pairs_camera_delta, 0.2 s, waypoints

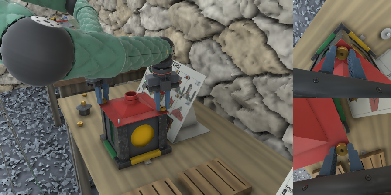R 57 31 998, 4 90 42, 95 -16 26, 23. L -169 6 1072, 3 90 44, 58 -38 73, 25. Camera 660, -4 -90 -43

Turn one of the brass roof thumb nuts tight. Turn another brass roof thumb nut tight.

R: position x=+0 y=-1 z=+2 rotation rx=+1.4 ry=+25.7 rz=+12.0 grip=-23 | L: position x=+1 y=+1 z=-2 rotation rx=+0.5 ry=+25.7 rz=+12.3 grip=-25
